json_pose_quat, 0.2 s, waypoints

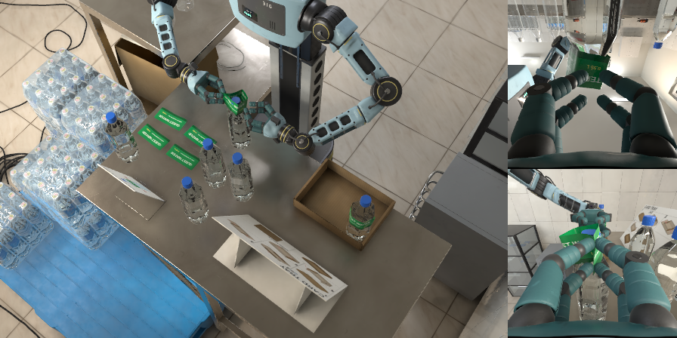R 367 11 253, 1 100 0, 100 -1 0, 0, tips 19 -4 132, 19 10 134, -19 9 133, -19 -6 133. L 365 129 256, -1 -100 1, 100 -1 0, 12, tips 18 16 130, 19 -13 130, -19 -14 130, -19 14 130. Base. Camera 1164 836 1840, -35 -31 -88, -59 80 -5
{"right": {"position": [0.367, 0.011, 0.253], "rotation": [0.497, -0.503, -0.499, -0.501], "gripper": 0.000, "thumb": [0.019, -0.004, 0.132], "index": [0.019, 0.010, 0.134], "middle": [-0.019, 0.009, 0.133], "ring": [-0.019, -0.006, 0.133]}, "left": {"position": [0.365, 0.129, 0.256], "rotation": [0.498, 0.501, 0.495, -0.507], "gripper": 0.012, "thumb": [0.018, 0.016, 0.130], "index": [0.019, -0.013, 0.130], "middle": [-0.019, -0.014, 0.130], "ring": [-0.019, 0.014, 0.130]}, "base": [0.000, 0.000, 0.000]}

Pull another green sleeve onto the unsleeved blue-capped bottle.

{"right": {"position": [0.365, 0.013, 0.228], "rotation": [0.495, -0.502, -0.501, -0.502], "thumb": [0.019, 0.001, 0.130], "index": [0.019, 0.000, 0.129], "middle": [-0.019, 0.000, 0.129], "ring": [-0.019, 0.003, 0.130]}, "left": {"position": [0.365, 0.130, 0.249], "rotation": [0.497, 0.501, 0.495, -0.507], "gripper": 0.020, "thumb": [0.018, 0.018, 0.131], "index": [0.019, -0.019, 0.131], "middle": [-0.019, -0.019, 0.131], "ring": [-0.019, 0.019, 0.131]}}
